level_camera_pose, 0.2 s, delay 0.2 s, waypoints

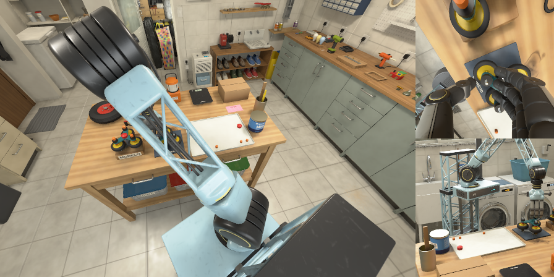R -300 706 621, 0 100 0, 19 0 98, 36, tips 0 -31 176, 30 28 178, 0 28 179, -30 28 178. Camera 1710, 0 76 65, 100 0 0
R425676405500600500519500598036t500500500i500500500m500500500r500500500

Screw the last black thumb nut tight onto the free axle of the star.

R425676406500600500444500583035i500499500r500499500
